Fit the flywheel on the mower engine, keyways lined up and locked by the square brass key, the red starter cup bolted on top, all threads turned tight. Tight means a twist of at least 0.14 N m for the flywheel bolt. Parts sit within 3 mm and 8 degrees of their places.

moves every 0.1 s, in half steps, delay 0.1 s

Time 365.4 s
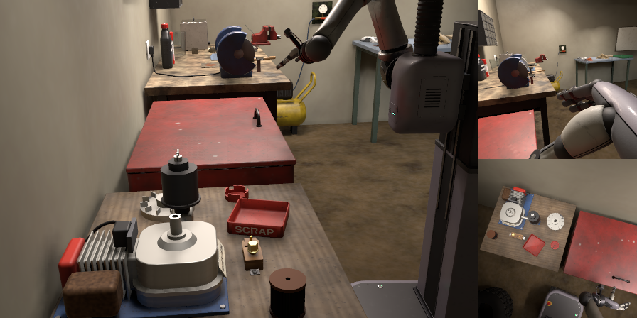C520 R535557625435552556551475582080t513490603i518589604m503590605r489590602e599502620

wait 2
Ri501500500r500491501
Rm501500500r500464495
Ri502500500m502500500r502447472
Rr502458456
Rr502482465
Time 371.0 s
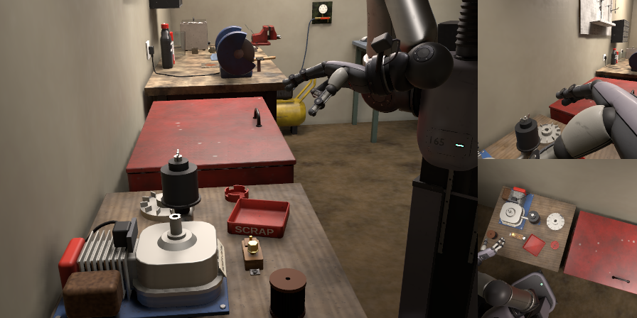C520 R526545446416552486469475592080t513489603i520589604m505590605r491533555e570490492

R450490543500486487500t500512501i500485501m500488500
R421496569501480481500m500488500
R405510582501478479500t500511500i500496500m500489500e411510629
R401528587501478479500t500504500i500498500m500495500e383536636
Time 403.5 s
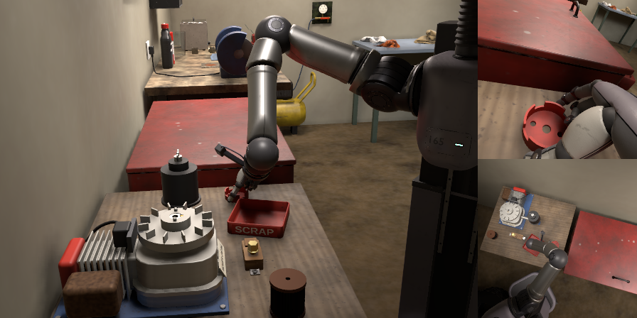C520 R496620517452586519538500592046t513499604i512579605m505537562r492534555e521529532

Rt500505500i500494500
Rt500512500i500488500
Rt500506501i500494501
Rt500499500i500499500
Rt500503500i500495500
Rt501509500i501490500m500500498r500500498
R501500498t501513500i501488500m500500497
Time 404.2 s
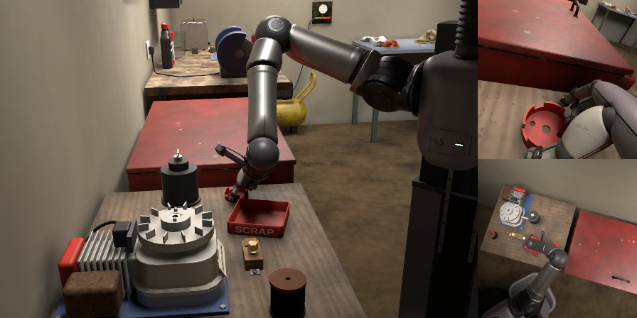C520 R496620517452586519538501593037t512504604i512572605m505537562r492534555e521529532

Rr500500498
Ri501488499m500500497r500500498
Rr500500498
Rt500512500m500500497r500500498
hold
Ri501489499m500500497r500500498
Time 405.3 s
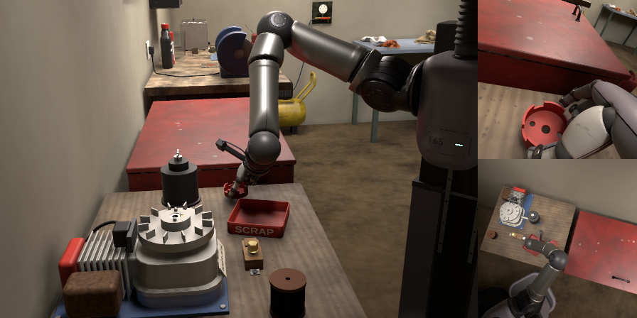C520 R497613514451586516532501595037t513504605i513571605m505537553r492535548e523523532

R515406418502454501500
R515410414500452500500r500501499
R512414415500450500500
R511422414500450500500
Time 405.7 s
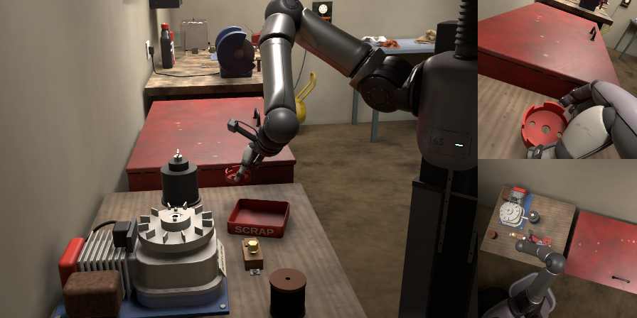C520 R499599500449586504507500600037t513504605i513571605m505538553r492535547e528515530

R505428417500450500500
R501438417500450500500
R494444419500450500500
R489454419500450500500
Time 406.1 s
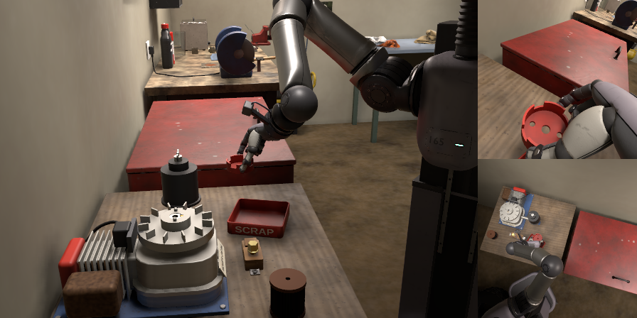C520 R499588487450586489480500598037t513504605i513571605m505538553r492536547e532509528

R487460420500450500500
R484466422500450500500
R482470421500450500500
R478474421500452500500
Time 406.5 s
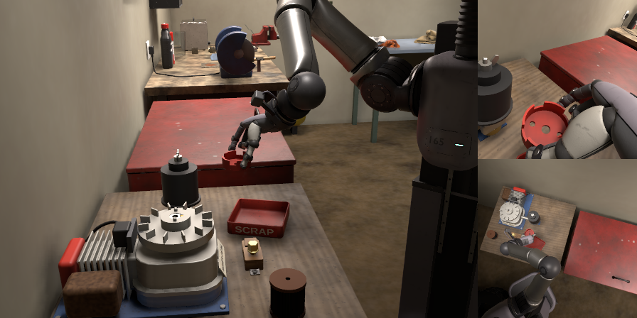C520 R497582474455586476454500589037t513504605i513571605m505538553r492536547e533508527

R475478423500452500500
R473482424499450502500
R470484425499450502500
R468488426497450501500
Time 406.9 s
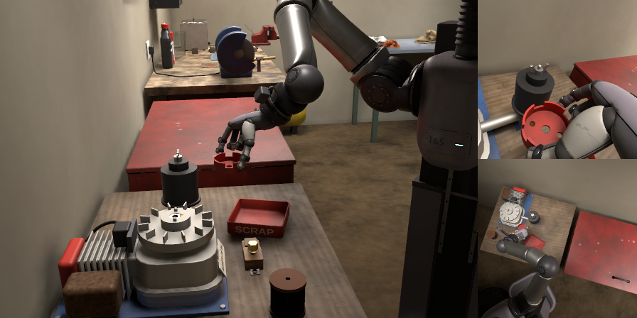C520 R493578461463586465432500573037t512504605i513571605m505538553r492536547e532508525

R463490427498450499500
R459496427500450500500
R454498428500450500500
R452504429500450500500
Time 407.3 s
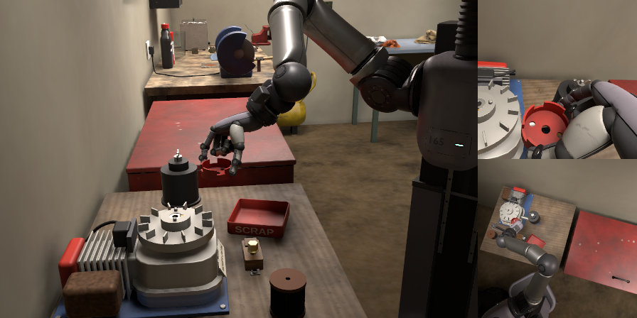C520 R487577449474586456414500552037t512504605i513571605m505538553r492536547e530510523

R447508431499450502500
R444510432497450501500
R442512433497452501500
R446516437498456499500
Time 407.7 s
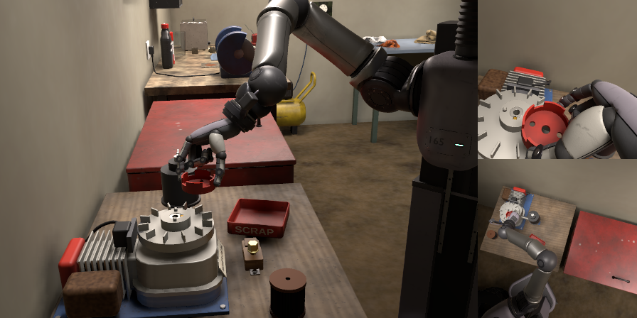C520 R479579438487586451404500526037t512504605i513571605m505538553r492536547e526515520

R456524447500464500500
R469524463499474502500
hold
R495508492
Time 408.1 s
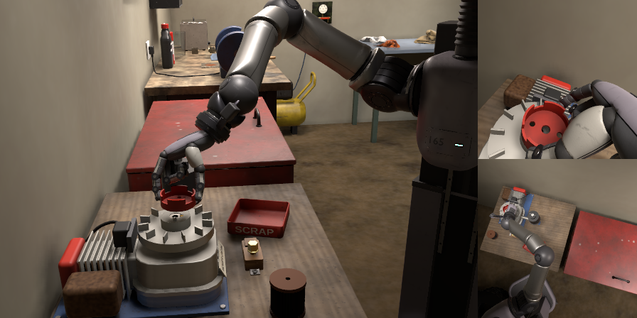C520 R472583429497586449400500507037t512504605i513571605m505538553r492536547e523519516

R501500498
hold
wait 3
R504498501t502513499
R504498501500498500500
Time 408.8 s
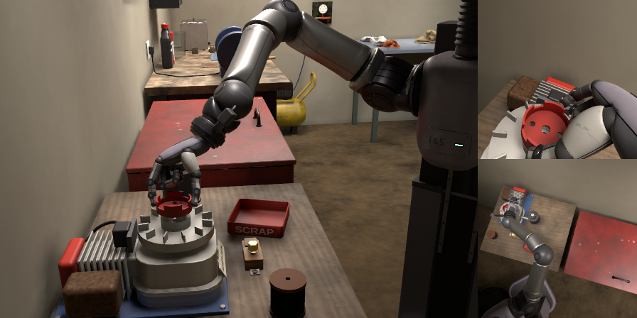C520 R471583429497586449400500506037t512504605i513571605m505538553r492536547e523519516

hold
hold
hold
hold
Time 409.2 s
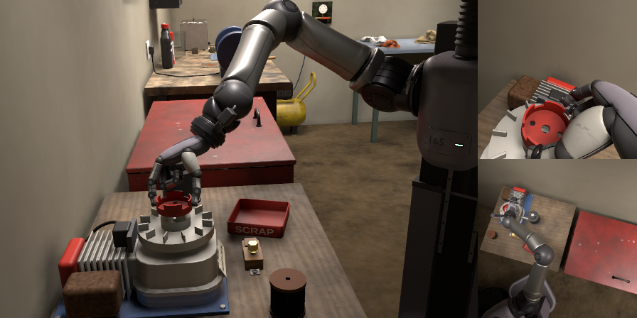C520 R471583429498586449400500505037t514505604i513571605m505538553r492536547e523519516

R502500501501500496500
R502504501502500494500
R502508501
R503508499
R503508499t500512500
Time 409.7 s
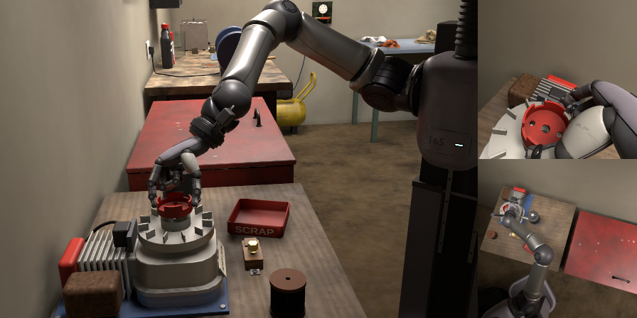C520 R471584429500586449400502505037t514505604i513571605m505538553r492536547e522519516

R502508501
R504508501
R504508501
hold
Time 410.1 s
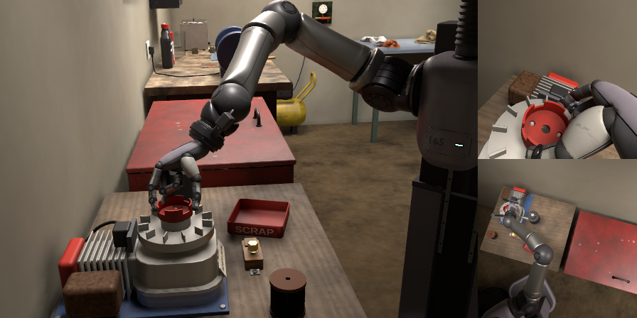C520 R472586429500586449400502505037t513505605i513571605m505538553r492536547e522520515

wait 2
Rt500509500i500491500
Rt500503500i500497500
Rt500499500i500501500
Rt500498500i500502500
Rt500497500i500503500
Rt500496500i500504500
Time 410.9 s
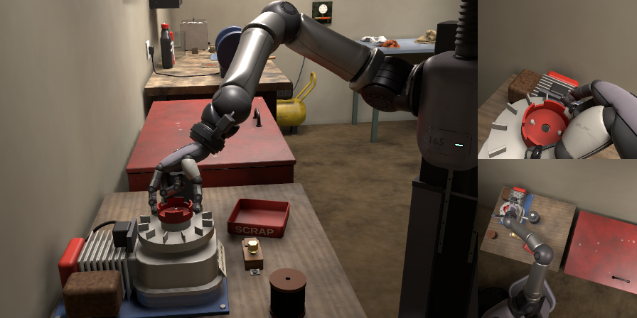C520 R472587429500586449400503505040t513503605i513574605m505538553r492536547e522520515

Rt500494500i500507500m500499504r500499504
Rt500497500m500498506
Rm500499506r500499505
Rm500500505r500499505
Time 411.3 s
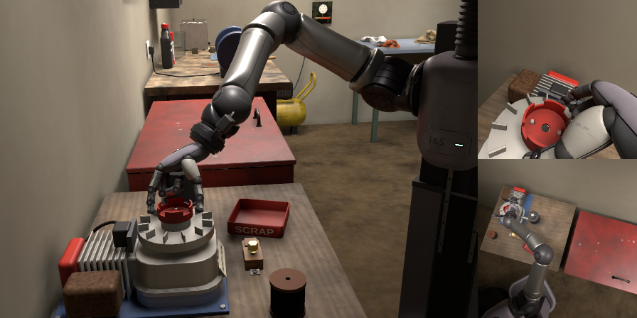C520 R472587429500586449400503505047t513498605i513581605m505536558r492535551e522520515

R503494499m500501504
R503474499
R503454499r500500501
R502456501
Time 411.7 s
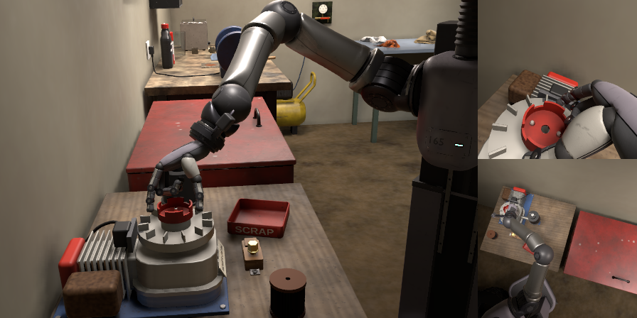C520 R472584429500586449400503505048t513498605i513581605m505537562r492534555e523519516

R502470501
hold
hold
hold
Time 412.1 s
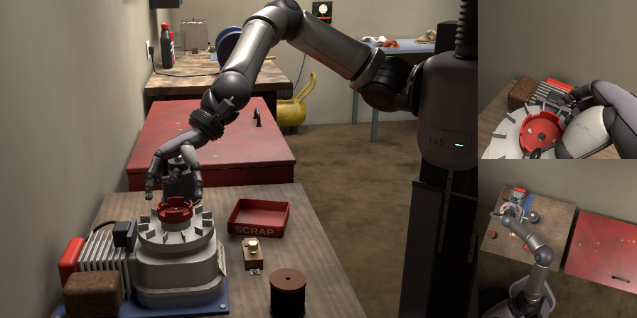C520 R471580429500586449400503505048t513498605i513581605m505537562r492534555e523518516

hold
R516474504504504500500t500508500i500491500
R529454509511508500500t500512500i500488500
R549448516522514499500t500511500i500488500
R566460524529520498500t500510500i500488500
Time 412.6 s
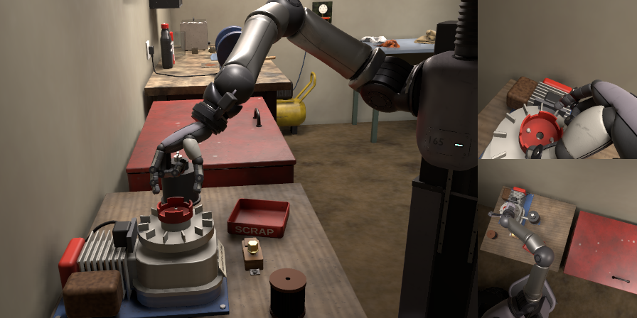C520 R475576431498588453400503509032t513508605i513569605m505537562r492534555e526515517

R579486529536524496500t500509500i500490500
R582508531538528495500t500509500i500495500
R582534531539528493500t500499500i500498500
R581554530537528492500t500504499i500492499m500500499r500500499
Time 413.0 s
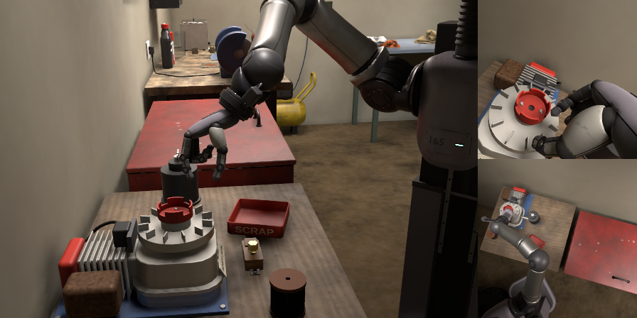C520 R487576436495596472403502523019t513517605i513561606m505537562r492534555e531508512

R577578529535526492500t500501500i500498500m500499500r500500501
R571596526533524491500t500506499i500495499m500500499r500500499
R564608524529520491500t500501500i500502500m500500501r500500501
R554610520524518492500
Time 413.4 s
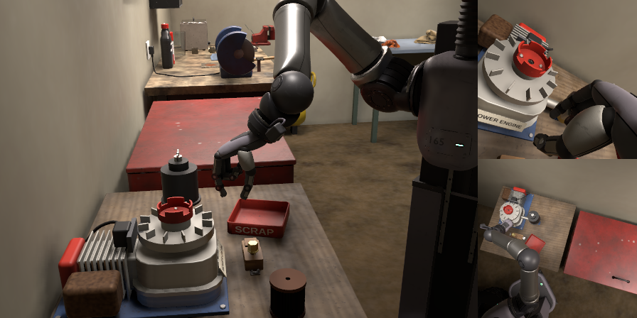C520 R498590441497600491407501536013t513520604i513556605m505537562r492534555e533508501

R543602516519514494500
R532586512
R519558505508504496500
hold
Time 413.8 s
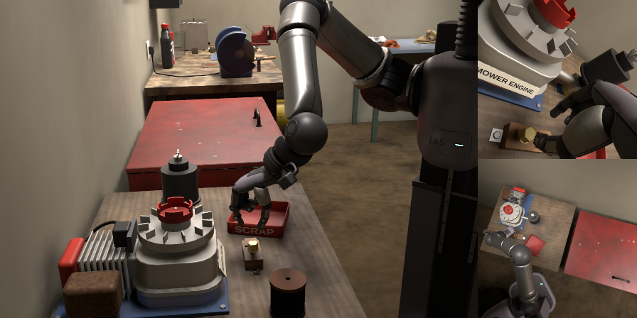C520 R504605443500600499409500542015t513519604i513558605m505537563r492534556e531512492

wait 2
R502498501
hold
R502504501
R502514501499502502500
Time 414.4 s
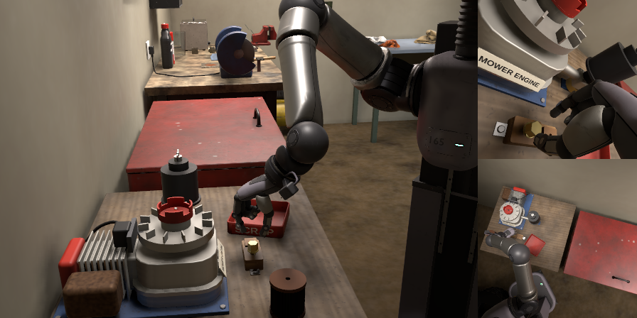C520 R504606443501600500409501542015t513519604i513558605m505537563r492534556e531513491

R502524501
R502530501
R502530501
R502528501
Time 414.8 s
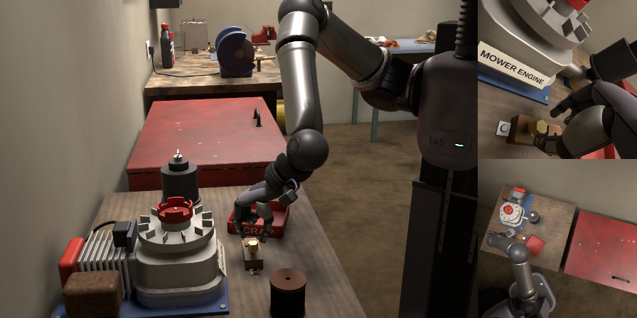C520 R504610444500600500410500543015t513519604i513558605m505537563r492534556e530515489

R502520501
hold
hold
hold
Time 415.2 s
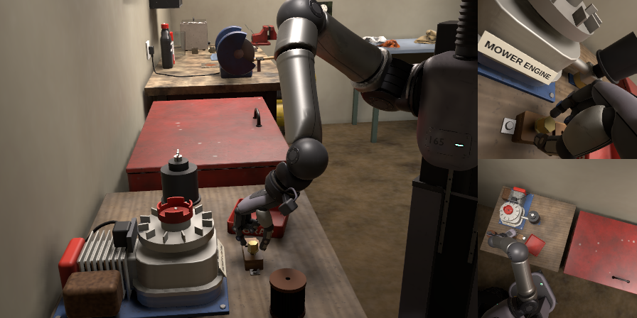C520 R504613444500600500410500543015t513519604i513558605m505537563r492534556e530517488

hold
Rt500505500i500496500
hold
Ri500496500
Rt500504500i500496500
Ri500496500
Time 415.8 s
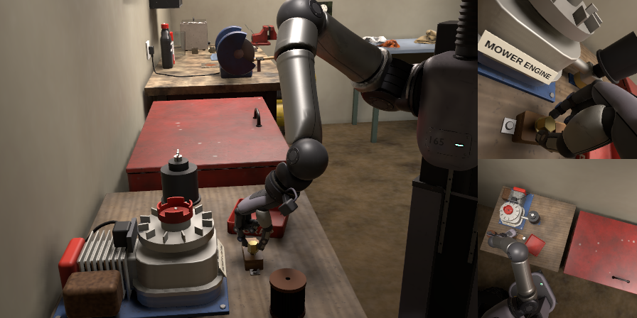C520 R504613444500600500410500543009t513524604i513554605m505537563r492534556e530517488

Rt499504500i500496500
Rt500502499i500498499
Rt501507498i501493498m500500498r500500498
Rt501512496i502488496m500500497
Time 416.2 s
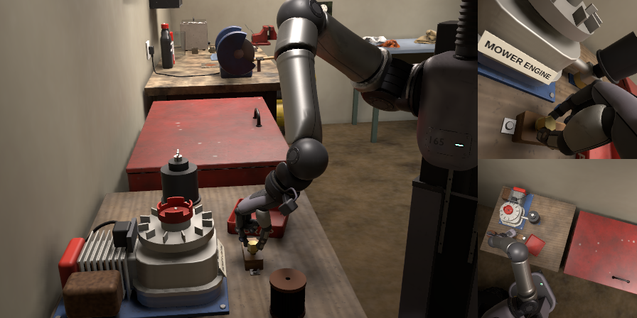C520 R504613444500600500410500543006t513526604i513552605m505537563r492534556e530517488

Rt501513496i502487496r500500497
Rt501514496m500500497
Rr500500498
Rm500500497r500500498
Rt501513496i502487495r500500498
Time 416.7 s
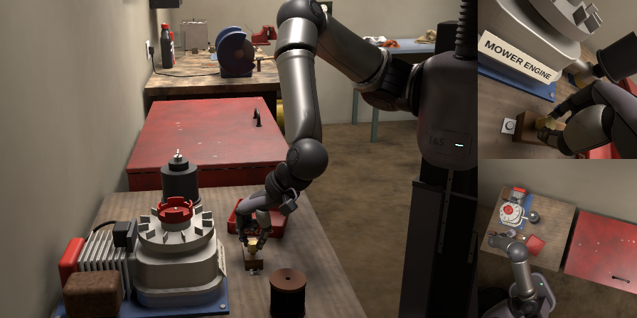C520 R504613444500600500410500543004t513527604i513552605m505537558r492534552e530517488

hold
Rm500500497r500500498
R501494498
R497468497500496500500
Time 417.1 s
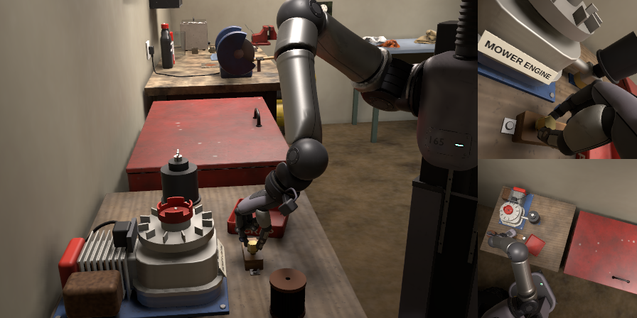C520 R504613444500600500410500543004t513527604i513551605m506537555r492534549e530517488

R489436494500492500500m500501498r500501498
R480404490502486501500
R473386486502482501500
R466376481500476500500
